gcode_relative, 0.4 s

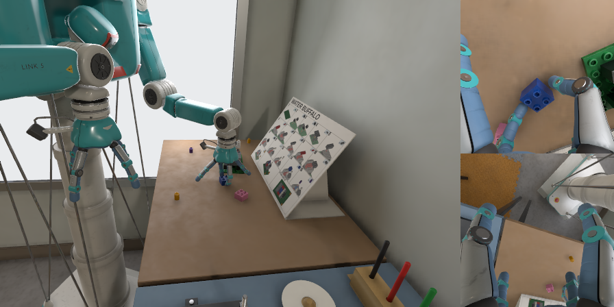R 273 -200 203, 0 1 -100, 0 100 1, 126, tips 0 -73 123, 72 0 123, 0 72 123, -72 0 123. L 420 183 17, 1 0 -100, -59 81 -1, 43, tips 0 28 123, 96 0 108, 0 -28 123, -92 0 112. Base. Camera 624 -567 478, -22 88 -42, 96 27 6

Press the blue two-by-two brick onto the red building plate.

T2 G91 G1 X-0.1 Y0.7 Z-0.4 A0.0 B0.0 C0.0 S31.4
T2 M100 (thumb) 0.0 -7.3 0.0
T2 M100 (middle) 0.0 7.2 -0.4
